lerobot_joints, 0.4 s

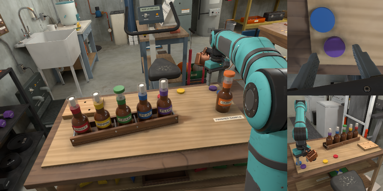R joints 0 16 84 0 80 -28, 820 5 59, -1 0 -100, -48 88 1, 58. Camera -32 201 553, 81 18 -56, 15 -98 -8
{"j1.pos": -0.3, "j2.pos": 16.1, "j3.pos": 83.9, "j4.pos": 0.2, "j5.pos": 80.1, "j6.pos": -28.2, "grip.pos": 53}

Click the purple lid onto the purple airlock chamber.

{"j1.pos": -0.3, "j2.pos": 16.3, "j3.pos": 84.1, "j4.pos": 0.1, "j5.pos": 79.6, "j6.pos": -28.2, "grip.pos": 53}
